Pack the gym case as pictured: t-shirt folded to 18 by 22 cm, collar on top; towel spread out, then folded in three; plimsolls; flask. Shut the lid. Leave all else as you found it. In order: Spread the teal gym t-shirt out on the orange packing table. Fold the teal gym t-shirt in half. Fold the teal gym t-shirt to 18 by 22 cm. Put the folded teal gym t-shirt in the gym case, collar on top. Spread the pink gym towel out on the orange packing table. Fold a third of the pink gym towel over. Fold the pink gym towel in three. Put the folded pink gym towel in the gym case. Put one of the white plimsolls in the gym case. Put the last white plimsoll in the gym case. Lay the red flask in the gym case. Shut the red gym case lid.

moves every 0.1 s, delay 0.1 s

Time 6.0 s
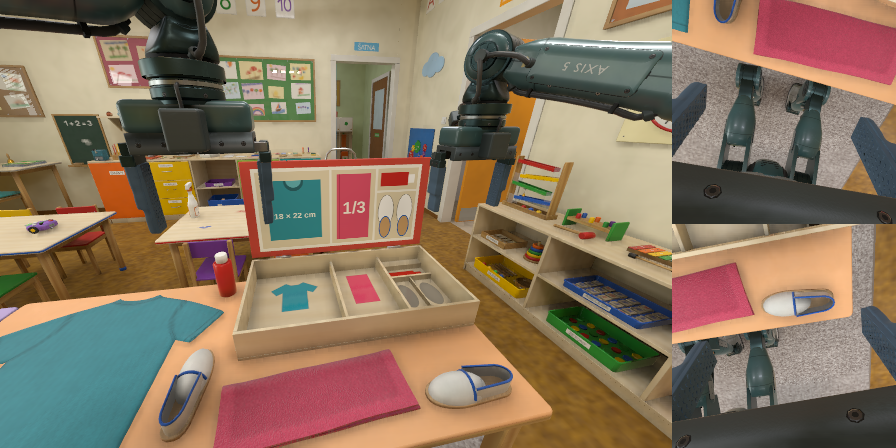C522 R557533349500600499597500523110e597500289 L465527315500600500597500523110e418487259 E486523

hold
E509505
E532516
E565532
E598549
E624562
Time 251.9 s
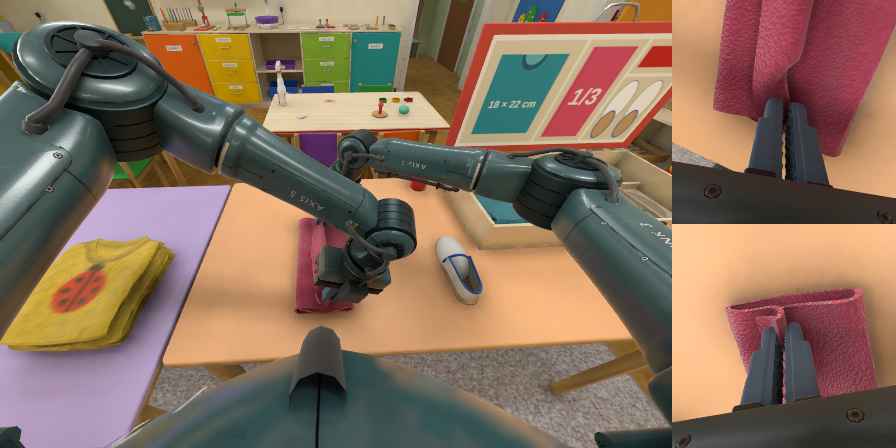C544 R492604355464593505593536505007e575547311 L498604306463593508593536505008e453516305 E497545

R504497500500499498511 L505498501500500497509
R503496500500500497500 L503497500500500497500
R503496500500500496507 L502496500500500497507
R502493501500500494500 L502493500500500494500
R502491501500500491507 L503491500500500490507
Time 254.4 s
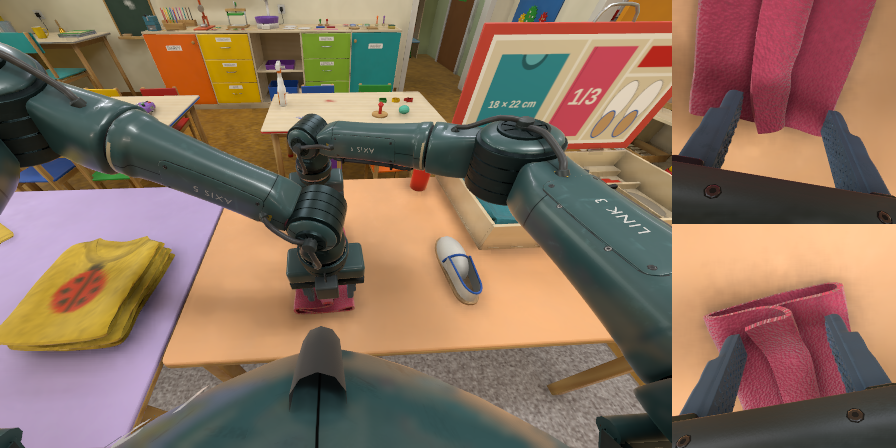C544 R493602355506599508600493506060e554537314 L499602306506599511600494506060e427518304 E497545

R502506500 L502506501e504500501
R502504500 L502504501
R503502500 L503502500
R505500500 L505500500
R507499501 L507499500
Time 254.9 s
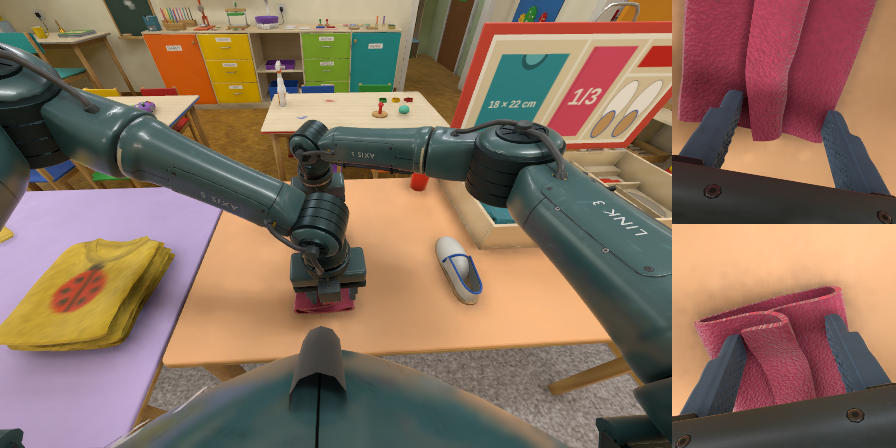C544 R494604355507599508600493506060e555538314 L500605306506599511600493506060e429518305 E497545

R507499501 L507499500
R508498501 L507498501
R509497501 L508497501
R510496501 L509497500
R510496500 L509496500
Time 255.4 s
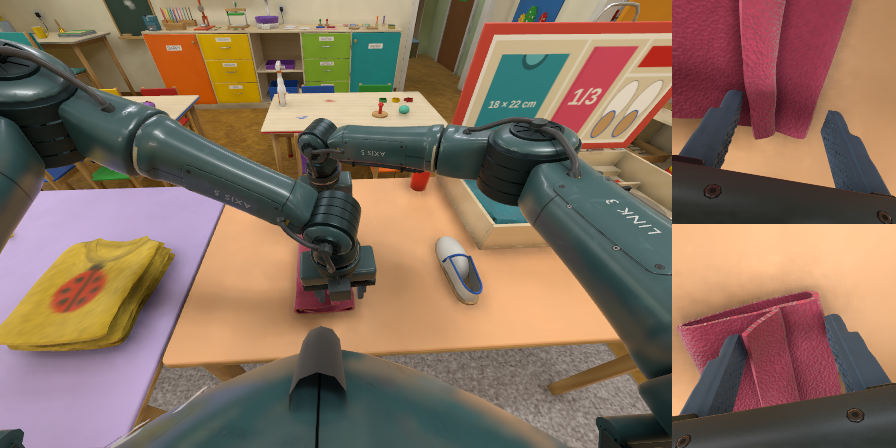C544 R498603356507599508600493506060e559538314 L504604306506599511600493506060e433518306 E497545

R511497500 L510497501
R511498501 L510498501
R511499501 L510499501
R511499501 L510499501
R511500501 L510500500
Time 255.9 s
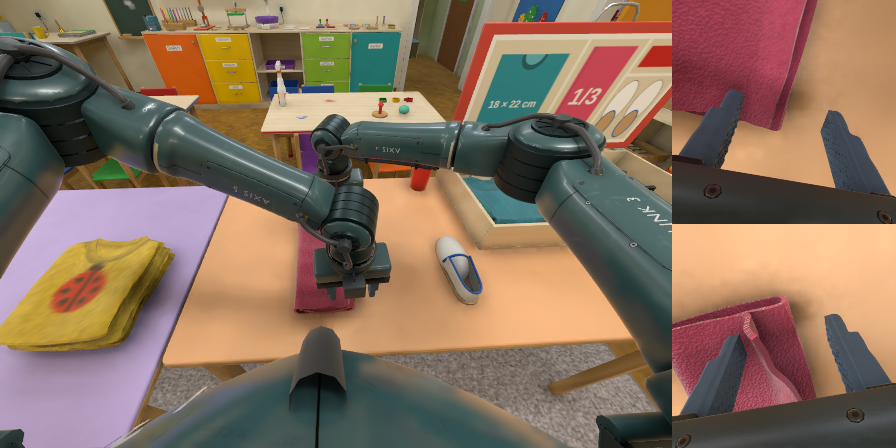C544 R504602356507599508600493506060e564537313 L509602307506599511600493506060e437518306 E497545

R511501501 L510501500
R511502500 L510502500
R511502500 L510503501
R511503501 L510503501
R510504501 L509503501
